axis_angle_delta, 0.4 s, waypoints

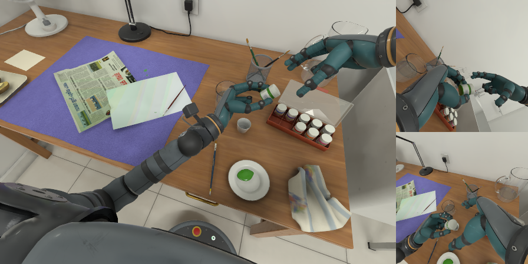R 486 -84 1008, -25 59 -77, 97 16 -19, 96, tips 15 -12 123, 24 106 124, 6 107 125, -10 40 66, -21 39 60. L 468 -34 951, 33 -92 20, -94 -34 1, 22, tips 15 -27 124, 23 -63 126, 6 -64 125, -10 -43 56, -22 -41 51. Camera 120 21 1281, 50 17 -85, 32 -95 0

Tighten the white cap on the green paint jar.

right position: -0.1 0.1 -0.2; rotation: 0.69 0.30 -0.66 0.4; gripper: 9.4; thumb: 0.0 0.8 0.2; index: 0.0 -0.7 0.1; middle: 0.0 -0.4 0.0; ring: 0.0 0.0 0.0; little: 0.0 0.0 0.0
left position: 0.0 0.0 0.0; gripper: 0.7; thumb: 0.2 -2.0 -0.6; index: -0.1 1.2 -0.4; middle: 0.0 0.9 -0.3; ring: 0.0 0.1 0.0; little: 0.1 0.0 0.0
